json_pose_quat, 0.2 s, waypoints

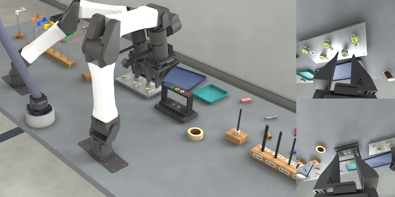R 308 -255 162, 17 0 -99, 1 100 0, 42. L 452 15 43, 18 -9 -98, 41 91 -1, 40. Camera -579 -1245 885, 57 65 -51, 76 -65 3
{"right": {"position": [0.308, -0.255, 0.162], "rotation": [0.083, 0.005, 0.997, 0.000], "gripper": 0.042}, "left": {"position": [0.452, 0.015, 0.043], "rotation": [0.098, 0.208, 0.973, -0.025], "gripper": 0.040}}

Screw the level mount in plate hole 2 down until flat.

{"left": {"position": [0.451, 0.013, 0.038], "rotation": [0.088, -0.002, 0.996, -0.024]}}
